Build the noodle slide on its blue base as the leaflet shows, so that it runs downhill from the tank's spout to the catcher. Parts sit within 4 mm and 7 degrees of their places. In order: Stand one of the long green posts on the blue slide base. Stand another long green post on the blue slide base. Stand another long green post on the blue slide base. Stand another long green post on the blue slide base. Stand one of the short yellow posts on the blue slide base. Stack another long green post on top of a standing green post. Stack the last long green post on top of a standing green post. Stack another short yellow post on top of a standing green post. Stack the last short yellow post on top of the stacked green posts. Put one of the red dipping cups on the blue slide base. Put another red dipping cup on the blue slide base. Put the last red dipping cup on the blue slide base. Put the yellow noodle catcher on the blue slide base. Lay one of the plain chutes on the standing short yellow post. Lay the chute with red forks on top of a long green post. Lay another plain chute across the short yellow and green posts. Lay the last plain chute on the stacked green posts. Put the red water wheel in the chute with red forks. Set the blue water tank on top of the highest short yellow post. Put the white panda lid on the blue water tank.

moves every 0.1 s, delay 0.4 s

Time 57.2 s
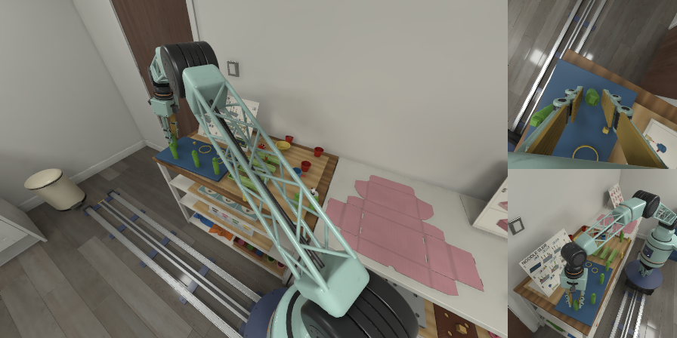C543 R377637471484599503517500599044e459528376 E480543

R548494493500491498506
R554504493500491498500
R555504492500490497500
R555503492501490497500
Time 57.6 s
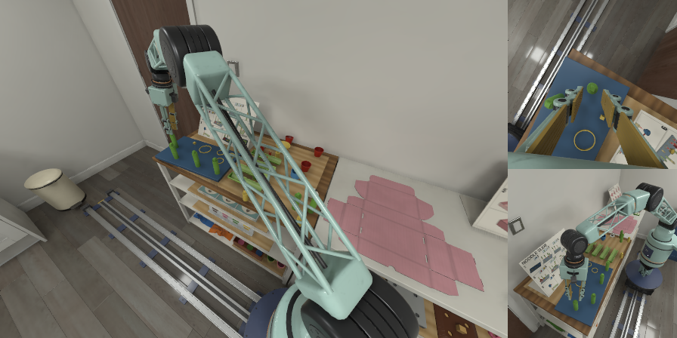C543 R383622470484599503512499599044e463520373 E480543

R553505493500490497500
R554504492500490497500
R554504493500490496500
R554504492500491496500
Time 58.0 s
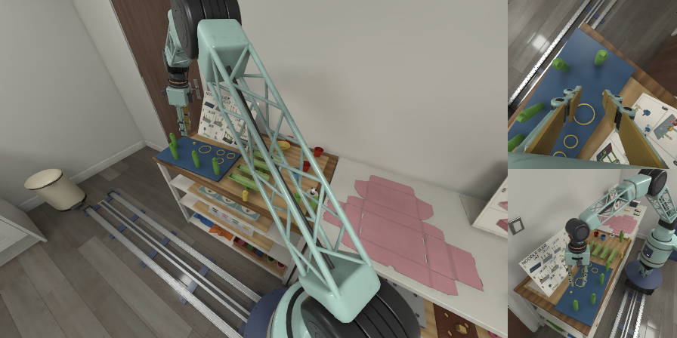C543 R402623467485599503500497600050e475504370 E480543

R554505493500491496500
R554505492500490497500
R554504493500490497500
R554504493500490496500
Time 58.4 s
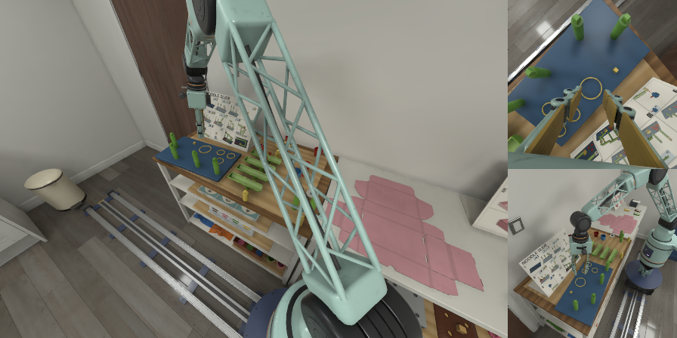C543 R428625463488599503483495598050e487494367 E480543

R554504493499490496500
R554504492499490496500
R555504493500491497500
R554504492500491497500
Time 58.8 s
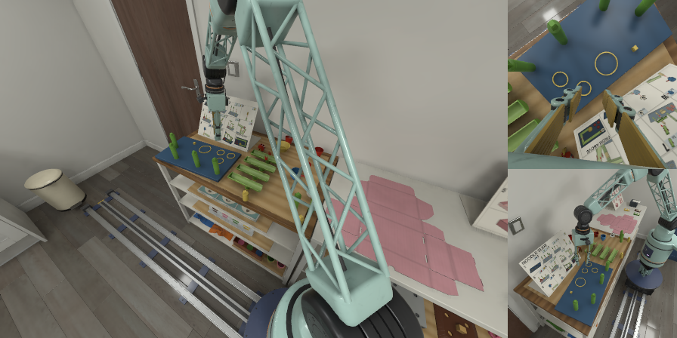C543 R451627460490599503470494595050e499486364 E480543

R553505493500490497500
R553505493499490496500
R554504493499490496500
R554504493499490497500
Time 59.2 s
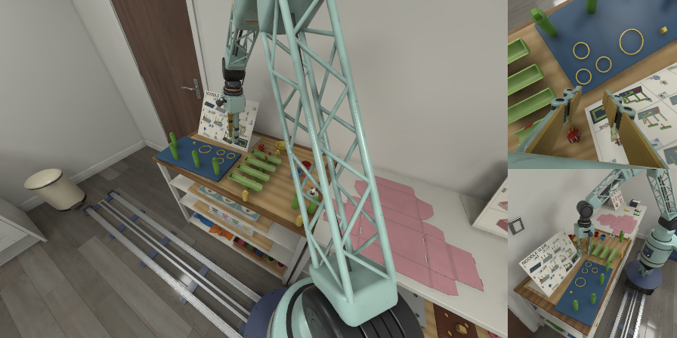C543 R471629457492600502457495590050e510480362 E480543

R554504492500491497500
R554504492500491497500
R553505493500491496500
R550505494499491496500
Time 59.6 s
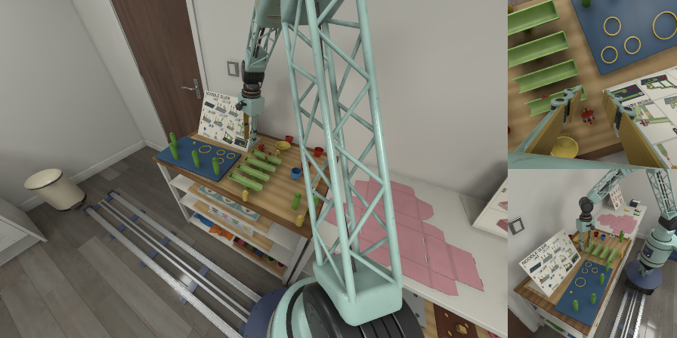C543 R496631454495600501443496582050e521476361 E480543

R545504494499492497500
R537505495499493497500
R528508496500494497500
R516510498500496498500
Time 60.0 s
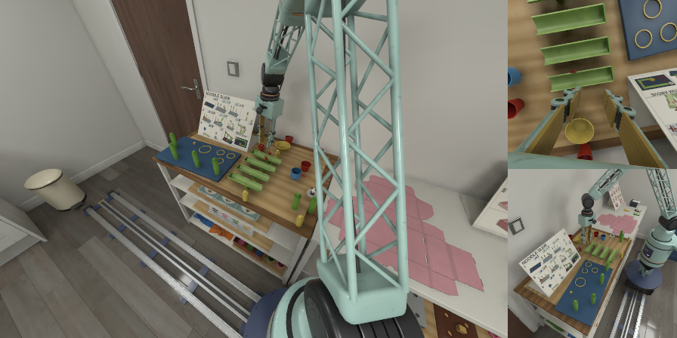C543 R516633451496600501433497574050e532473359 E480543

R508510499500498498500
R503507500
hold
hold
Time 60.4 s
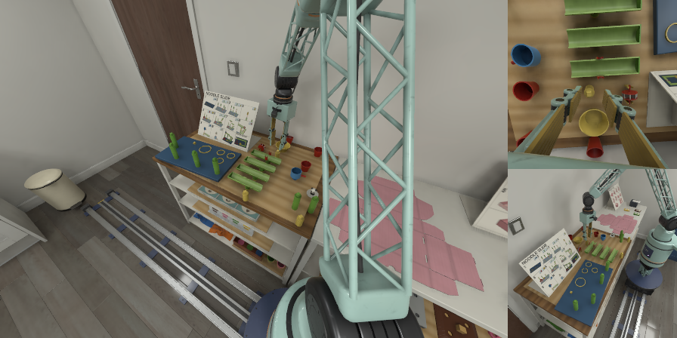C543 R534636449499600500425499566050e539473360 E480543

R499500500
R499501500
R500506502
R502513503
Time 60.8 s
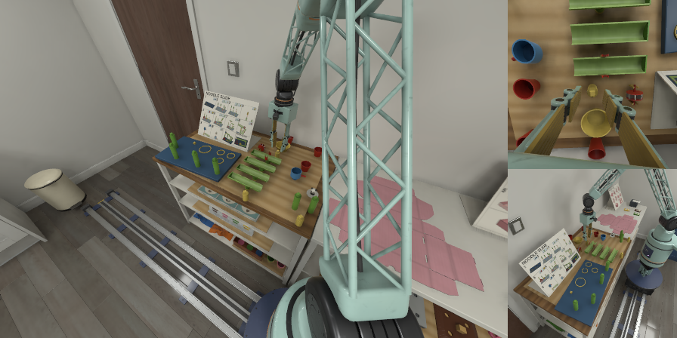C543 R535638448500600500424500565050e540474361 E480543

R502522503
R500526501
R500525500500500500500
R500521499
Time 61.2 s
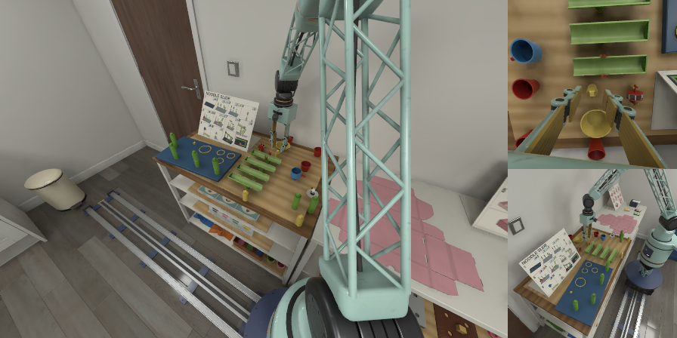C543 R535640449500600500424500565050e540475362 E480543

R500515500
R500511500
hold
R500501500
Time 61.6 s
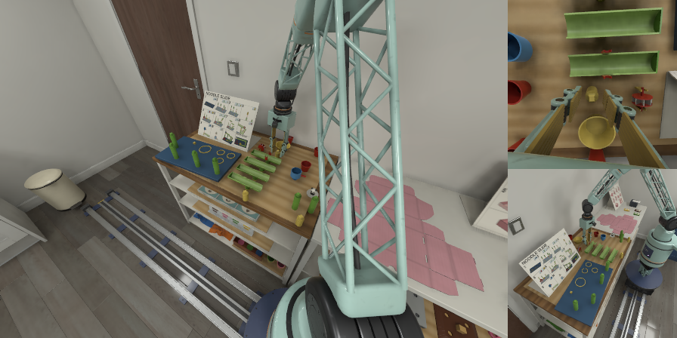C543 R535650449500600499424501565050e540480368 E480543

hold
R500500500500500500471
R500500500
hold
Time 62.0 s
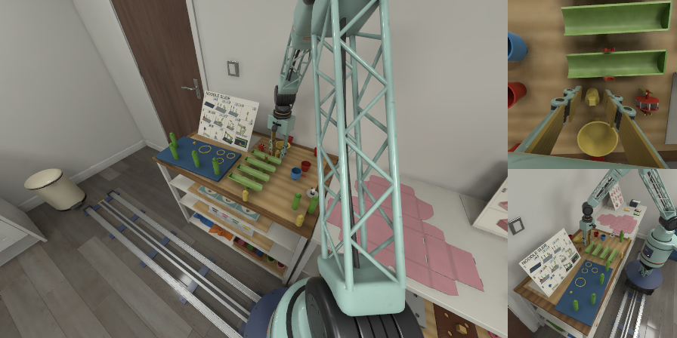C543 R535654449500600500424500565050e539482370 E480543

hold
hold
hold
R500499500
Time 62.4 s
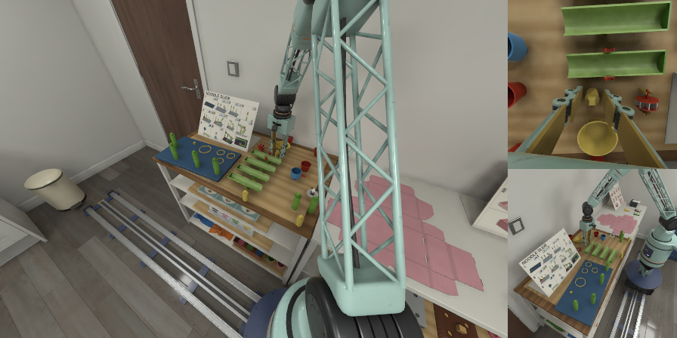C543 R535654449500600500424500565040e539482370 E480543

R500494500500500500494
R499487500
R497478500
R493472501500499500500
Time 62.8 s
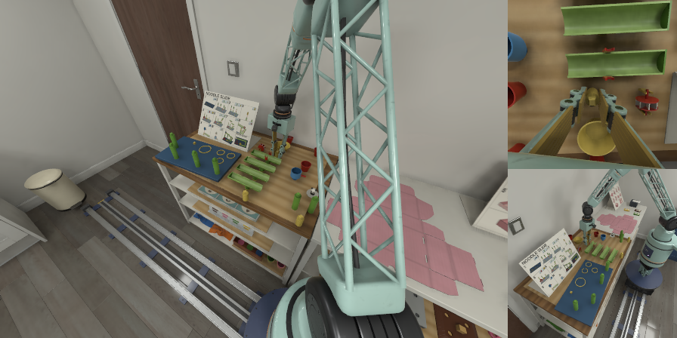C543 R535654449500600500424500565027e539482370 E480543

R481466504
R467467506
R455475508
R449483509499499500500
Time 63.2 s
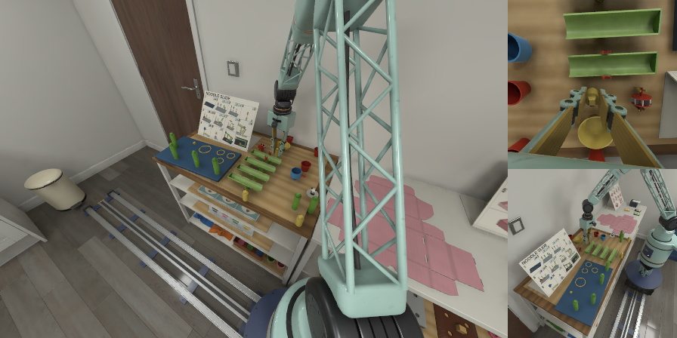C543 R535649449500600500424500565027e539479367 E480543

R446492510
R445497510500499501500
R445500509
R445501509501499502500
